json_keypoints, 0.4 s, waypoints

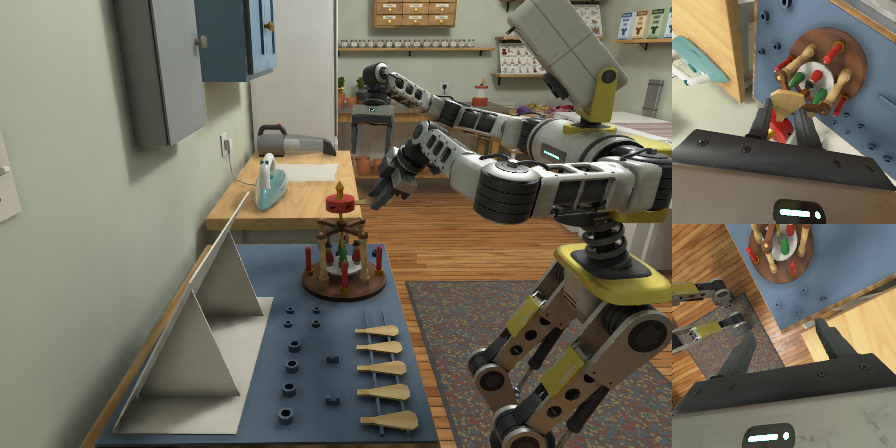R 492 -274 298, 9 33 -94, 97 -26 0, 83. L 497 -44 228, 50 -41 -77, -6 87 -50, 30. Base. Camera 601 1005 562, -1 -94 -35, -100 1 0
{"right": {"points": [481.2, -313.6, 410.6, 441.8, -260.7, 297.8, 541.4, -287.2, 297.8]}, "left": {"points": [437.1, 4.9, 319.9, 495.2, -22.2, 215.4, 498.1, -65.7, 240.4]}, "base": [0.0, 0.0, 0.000]}

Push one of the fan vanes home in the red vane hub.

{"right": {"points": [481.0, -313.3, 410.5, 441.7, -260.5, 297.7, 541.2, -286.9, 297.6]}, "left": {"points": [445.0, -5.3, 320.6, 505.6, -40.6, 222.7, 508.3, -57.8, 232.6]}, "base": [0.2, 0.0, 0.000]}
